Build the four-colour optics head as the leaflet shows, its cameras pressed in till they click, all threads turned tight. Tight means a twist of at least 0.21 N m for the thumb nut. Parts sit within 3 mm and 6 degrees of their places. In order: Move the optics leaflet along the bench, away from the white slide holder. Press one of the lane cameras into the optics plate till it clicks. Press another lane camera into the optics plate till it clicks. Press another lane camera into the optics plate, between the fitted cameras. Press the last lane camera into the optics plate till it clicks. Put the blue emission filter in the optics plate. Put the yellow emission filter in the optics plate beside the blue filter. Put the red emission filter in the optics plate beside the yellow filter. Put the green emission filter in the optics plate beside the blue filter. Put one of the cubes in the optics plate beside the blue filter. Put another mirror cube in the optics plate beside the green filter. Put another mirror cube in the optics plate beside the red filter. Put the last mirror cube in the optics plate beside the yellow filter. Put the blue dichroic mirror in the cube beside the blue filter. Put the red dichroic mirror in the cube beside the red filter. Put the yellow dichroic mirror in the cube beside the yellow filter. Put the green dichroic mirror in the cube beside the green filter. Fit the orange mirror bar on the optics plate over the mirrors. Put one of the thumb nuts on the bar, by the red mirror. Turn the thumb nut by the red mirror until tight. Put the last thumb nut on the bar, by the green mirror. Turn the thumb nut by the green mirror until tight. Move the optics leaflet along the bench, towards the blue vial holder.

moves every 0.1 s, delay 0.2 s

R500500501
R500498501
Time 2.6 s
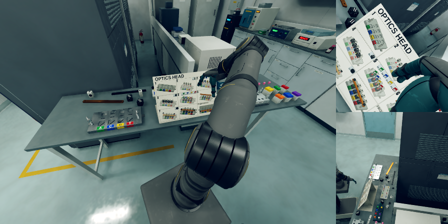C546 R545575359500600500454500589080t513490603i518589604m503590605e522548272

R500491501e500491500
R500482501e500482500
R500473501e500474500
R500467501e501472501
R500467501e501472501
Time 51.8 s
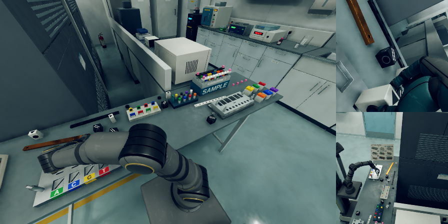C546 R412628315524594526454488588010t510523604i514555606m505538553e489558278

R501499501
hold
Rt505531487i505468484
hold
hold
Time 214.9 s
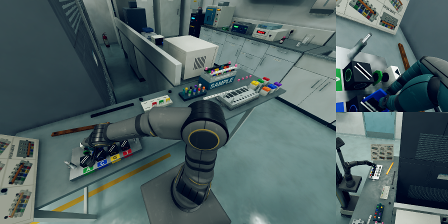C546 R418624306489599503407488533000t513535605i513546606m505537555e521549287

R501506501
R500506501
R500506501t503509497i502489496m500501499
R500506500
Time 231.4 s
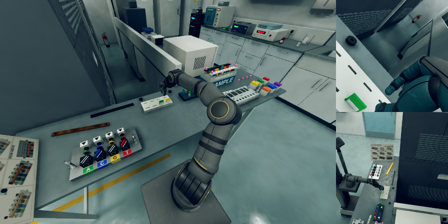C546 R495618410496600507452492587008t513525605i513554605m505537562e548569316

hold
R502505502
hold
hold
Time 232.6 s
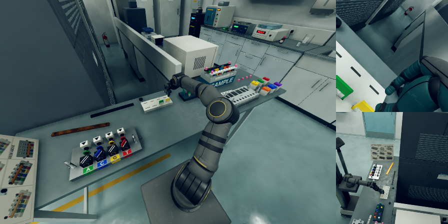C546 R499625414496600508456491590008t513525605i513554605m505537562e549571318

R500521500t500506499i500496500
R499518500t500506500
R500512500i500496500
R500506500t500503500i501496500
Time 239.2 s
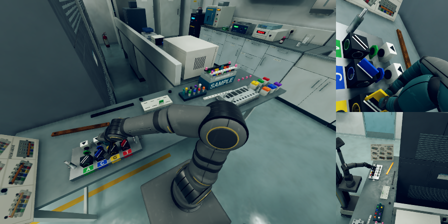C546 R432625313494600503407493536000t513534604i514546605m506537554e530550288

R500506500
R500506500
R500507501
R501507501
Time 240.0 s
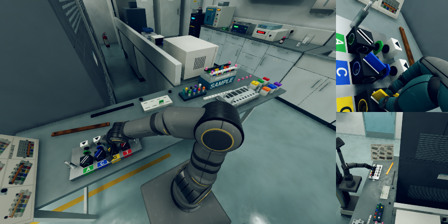C546 R432629312494600503407493536000t513534604i514546605m506537554e528549286

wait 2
Rt500503499i500497499
R500499501t499500500i500499500
Rt500499500i500501500
Rt500498500i500502500
Rt501498500i500502500
Rt500497500i499503500
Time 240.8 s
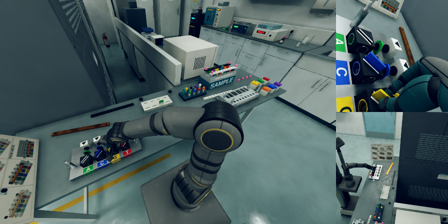C546 R431629313494600503407493536000t512532605i514547605m506537554e528549287

Rt500495500i499505500m500500502
Rt500495500i499504500m500500504
hold
Ri500501500m500498504
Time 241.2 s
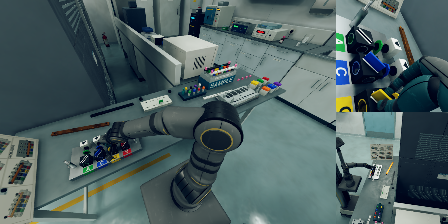C546 R431629313494600503407493536004t512528605i513551605m506537555e528549286

Rm500499504
R501495500m500499503
R501486500
R504479505500502500500m500500502
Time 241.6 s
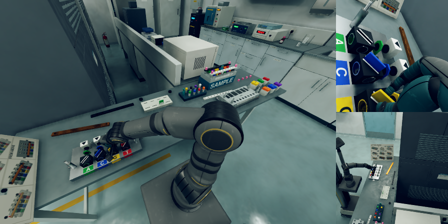C546 R432628312494600503407493536005t513526605i513552605m506536560e528549287

R509478515500504500500e516502503
R516481528500507500500m500501501
R524486541500509500500
R531492550500511500500
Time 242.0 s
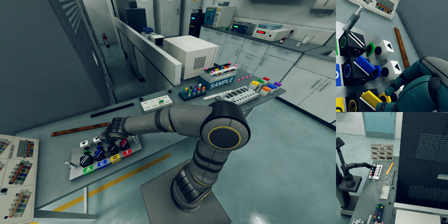C546 R434622316494600504408493539005t513526605i513552605m506536562e533550288

R534496556500513500500
R535499558500513500500t500499500i500501500
R535501558500513500500
R536502558501513500500
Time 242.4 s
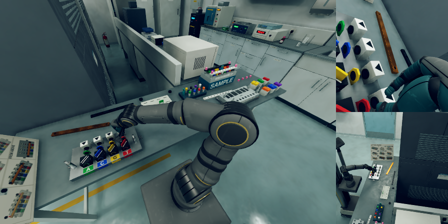C546 R444620333494600504414493551006t513526605i513553605m506537562e539552290

R536503558501514500500
R536502558501514500500
R535502558500513500500
R535502559500513501500
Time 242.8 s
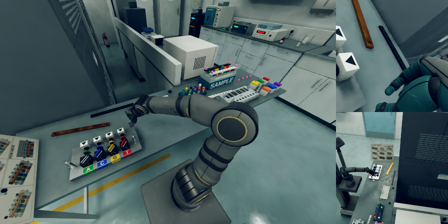C546 R457621355494600506424492565007t513525605i513553605m506537562e541553292

R535503559501513500500
R536503558501513500500
R535502558501513500500
R535502558501513500500
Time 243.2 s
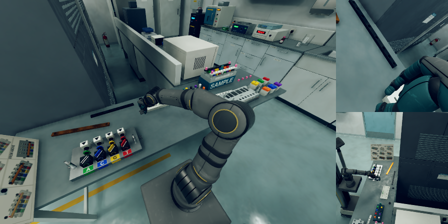C546 R468622375495600506435492575007t513525605i513553605m506537562e541555298

R535502558501513500500
R535502557501513500500
R535503556501513500500
R531503551501512500500
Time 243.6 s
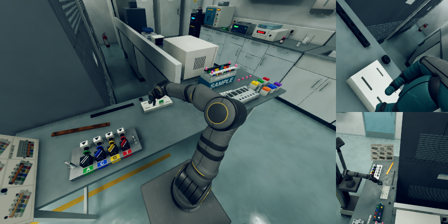C546 R478622391495600507445492583007t513525605i513553605m506537562e541559306

R525502542501510500500
R517501529501507500500
R509500516
hold
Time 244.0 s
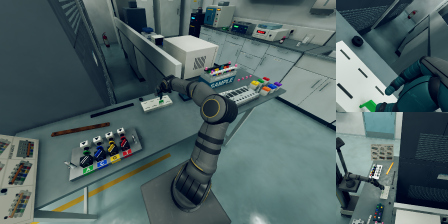C546 R487623406496600508455491589007t513525605i513553605m506537562e541564313

hold
hold
hold
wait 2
R499499499
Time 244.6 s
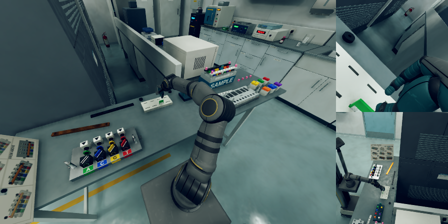C546 R488623408496600509456491590007t513525605i513553605m506537562e541564314

hold
hold
R500500500
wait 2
R500508500
R499516500499500500500
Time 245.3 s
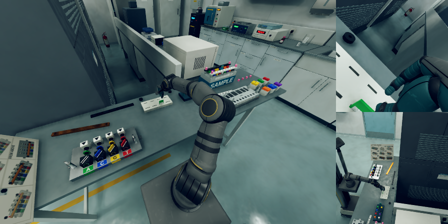C546 R488623408496600509456491590007t513525605i513553605m506537562e540564314

R499523500
R499523501t500504500i500498500
R500522501t500506500i500495500
R500519500
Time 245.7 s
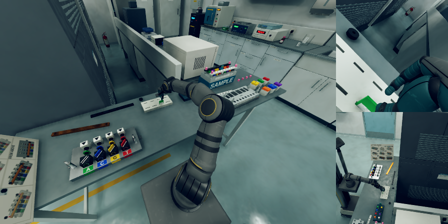C546 R487630408496600508456491590005t513527605i513553605m506537562e540565316

R500513500t500505500i500495500
Rt500505500i501495500
Rt500505500i501495500
R500500500t500505500i501495500
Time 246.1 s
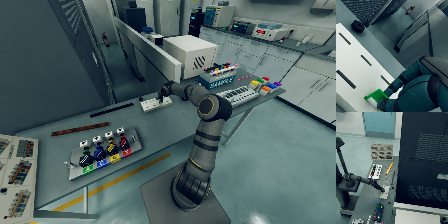C546 R488634408496600508456492590000t513532605i513548606m506537562e540566317

Rt500503499i500496499
Rt501507497i501492497m500500498
Ri501492497m500500497
Rt501512496i501491497
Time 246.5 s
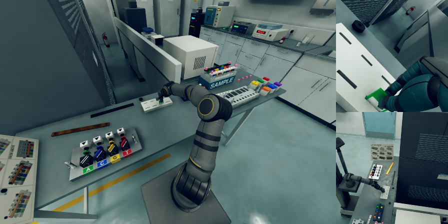C546 R487634408496600508456491590000t512532605i514545606m506537562e540566317

Rt501512497i501493498m500500497
R500498500m500500497
R500489500e505501499
R500477500500499500500e506499496
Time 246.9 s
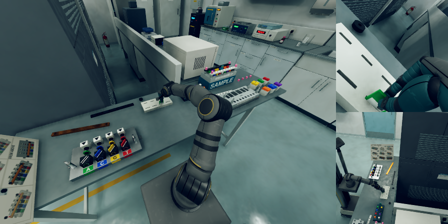C546 R488634408496600508456491590000t513532605i514544606m506537558e540566317

R500462497500495500500m500500498
R499452491499490500500
R497453476499485500500
R495461460499482500500
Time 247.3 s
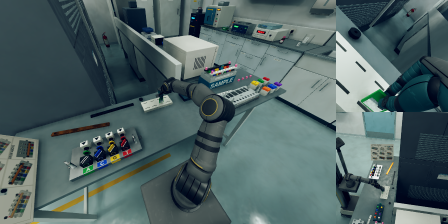C546 R487624407496600508453492588000t512533605i514545606m506537555e542565315

R493475445499481499500
R491487437499481499500e524490466
R492496442498483499500e523495471
R493499454498486500500
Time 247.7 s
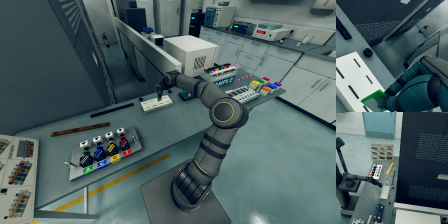C546 R485613389495600506434492575000t512533605i514545606m506537555e549561305

R496500472498491500500
R498500486
hold
hold
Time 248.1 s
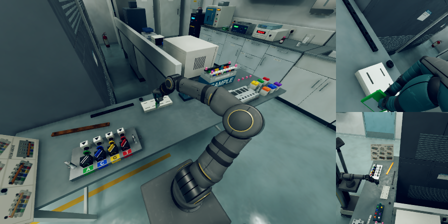C546 R484613379495600504427493568000t512533605i514545606m506537555e554561299

R500501500
hold
B500502500
B499509500
B498520500
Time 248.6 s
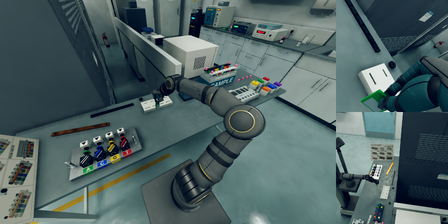C546 R484613379495600504426494568000t512533605i514545606m506537555e554561299

Rt502511496m500501499 B496531500
B495541500
B495550500
B494557499
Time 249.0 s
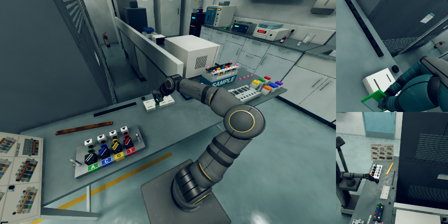C546 R484614379495600504426494567000t512533605i514545606m506537554e554561299

B493563499
B492567499
B493569500
B493570500
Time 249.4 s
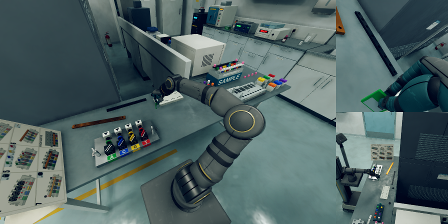C546 R484613379495600504426494568000t513533605i514545606m506538554e554561299

B493569500
B492566499
B493560499
B494554500
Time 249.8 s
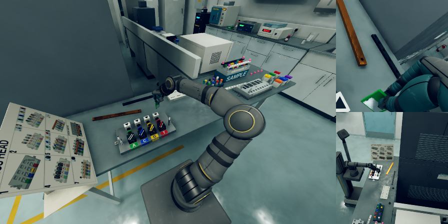C546 R484613379495600504426494568000t513533605i514545606m506538554e555561299

B495546500
B496538500
B497527500
B498516500
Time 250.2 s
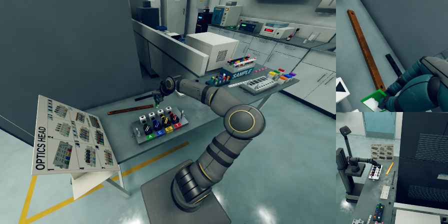C546 R484613379495600504427494568000t513533605i514545606m506538554e555561300

hold
hold
hold
hold
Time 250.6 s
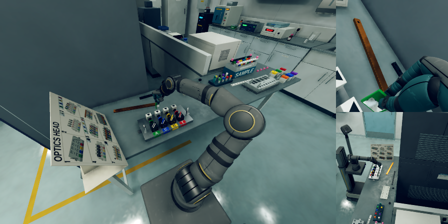C546 R484613379495600504427494568000t513533605i514545606m506538554e554561299

R498500492500497500500
R497500483500494500500
R495500469499489499500t503511497
R492500458499486499500
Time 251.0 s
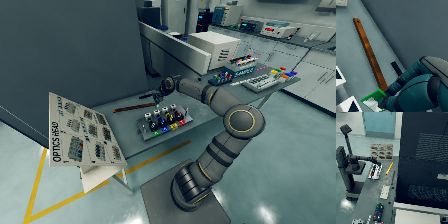C546 R484614378495600504425494566000t513533605i514545606m506538554e555561298

R491501450499482499500
R490502447499481499500
R491505450499482499500
R492509457499484499500
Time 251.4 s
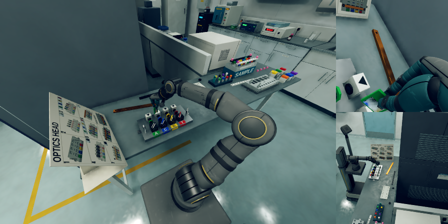C546 R481614362496600502414495551000t513533605i514545606m506538554e561564294

R494514470499488499500
R496517483499492499500
R498513493
hold
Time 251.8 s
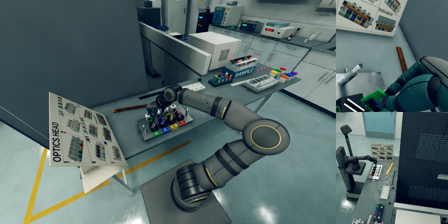C546 R479617350496600502408496538000t513533605i514545606m506538554e566566292

R500502500499499500500
hold
hold
hold
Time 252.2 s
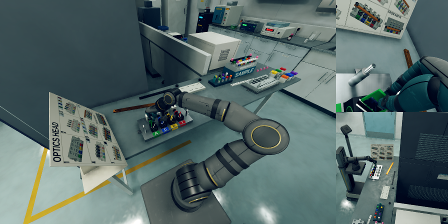C546 R479620349497600501407497536000t513533605i514545606m506538554e566567293

hold
hold
R500500501
R500500501501500500500
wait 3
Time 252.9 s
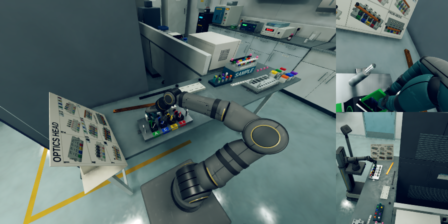C546 R479620349497600501407497536000t513533605i514545606m506538554e566567293

R500501500500499500500
R501503500501498501500
R501505500501497501500
R501506501
R500505501
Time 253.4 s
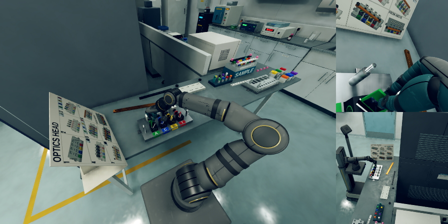C546 R479620349496600502406496534000t513533605i514545606m506538554e567568293

R500505501
R500505500
R500506500
R500506500
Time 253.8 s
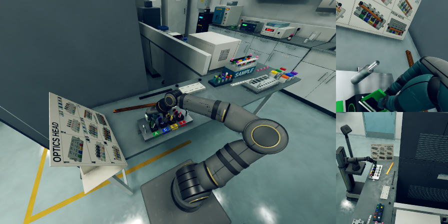C546 R479622349496600502406495533000t513533605i514545606m506538554e567568293

R500506501
R500506501
R500506501
R500507500
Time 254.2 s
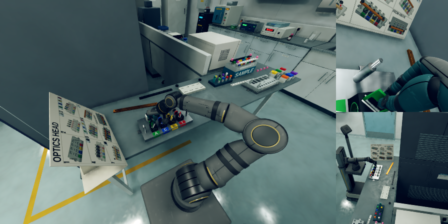C546 R479624349496600502406495533000t513533605i514545606m506538554e567568294

R500507500
R500507500
R500506501
R499506501
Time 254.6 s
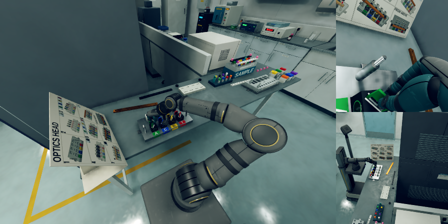C546 R479627349496600502406495533000t513533605i514545606m506538554e567569294

R499506501
R500505500
R500503500t501512496
hold
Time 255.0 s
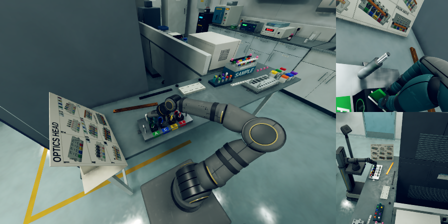C546 R479628349496600502406495533000t513533605i514545606m506538554e567569294

hold
Rt502509497i501494498
R500500501t500503499i500498499
Rt500499500i500501500
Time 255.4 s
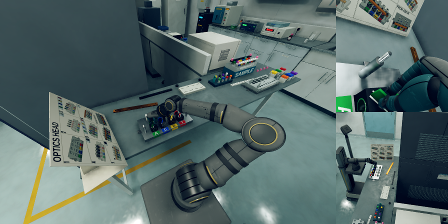C546 R479629349496600502406495533000t513533605i514545606m506538554e567569295

Rt500499500
Rt500499500i499503501
Rt500498500i499504501
Rt500496499i499508500m500500501
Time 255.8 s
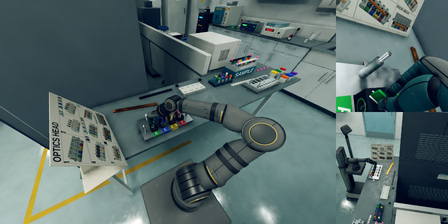C546 R479629349496600502406495533000t512530606i514545606m506538554e567569295

Rt500493499i499509499m500499504
Rt500496499i499506499m500499506
Ri500503499m500500503
Rm500500502
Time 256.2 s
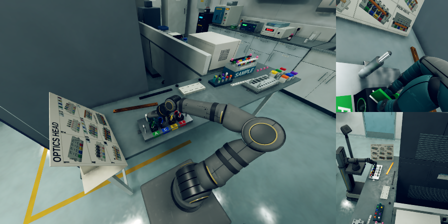C546 R479629349496600502406495533005t512526605i513551606m506537556e567569294

R500495500m500500502
R500486500
R497478505500503500500
R493474514500508500500m499500502
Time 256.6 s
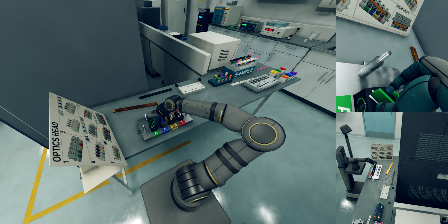C546 R479627349496600502406495533006t512526605i513553605m506537560e567569294

R487477527499513499500
R480483539499518499500
R475490548499521499500t500494500i499506500
R472495553500523499500t500490500i499511500
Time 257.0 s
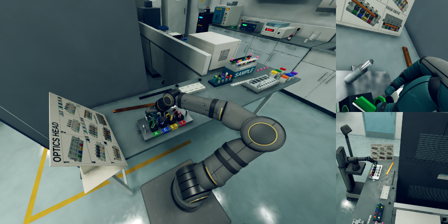C546 R477620354497600502409496542006t512525605i513553605m505537562e560563295

R468497553500524499500t500490500
R463498549501524499500i500506500
R456498542501524500500
R450498533501524500500e444501522
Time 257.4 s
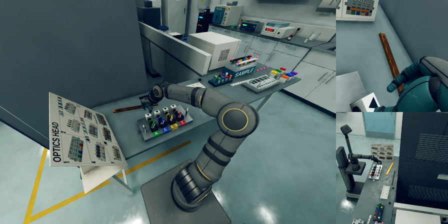C546 R466619373499600500425499566021t512516605i512563605m505537562e541557302

R445499525501524500500e446508523
R442502519501524499500
R442508514501523499500
R445516511501523499500
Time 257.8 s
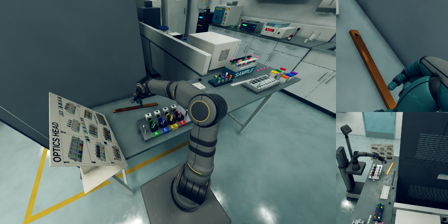C546 R448618382499600500445500584022t512515605i513563605m505537562e523559310

R455523509501521500500
R470527506500517500500
R484524504500512500500
hold
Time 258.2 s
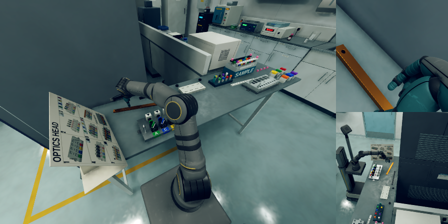C546 R434623385500600500465500594022t512515605i513563605m505537562e507566316

R498507501501503500500
R500502500
hold
hold
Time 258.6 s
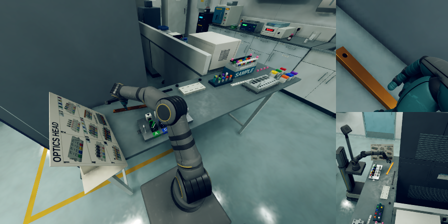C546 R431628385500600500473500596022t512515605i513563605m505537562e504567317

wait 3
R501499500
hold
hold
R507504509
R514509519
R522515532
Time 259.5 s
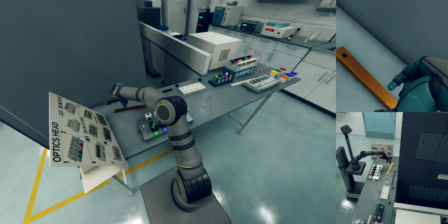C546 R431628385500600500473500596022t512515605i513563605m505537562e504567317

R526520538
R523525535
R519528527t500504500i500498500
R511528516t500506500i500495500
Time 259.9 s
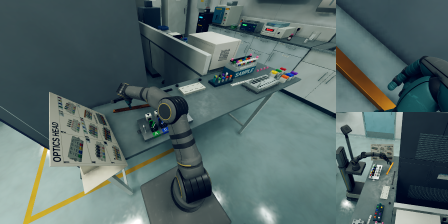C546 R438634396500600500473500596022t512515605i513563605m505537562e506572322

R506525507
R502517502t500505500i500496500e501506506
Rt500505500i500496500
Rt500499500i500496500
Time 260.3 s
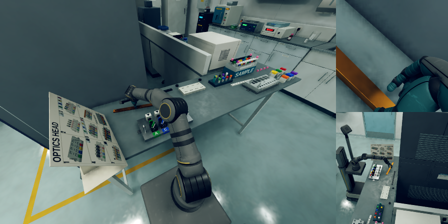C546 R441643400500600500473500596015t512520605i513559605m505537562e506575324

Rt500499500i500496500
Ri500495500
Ri500495500
Ri500495500
Rt500505499i500496499
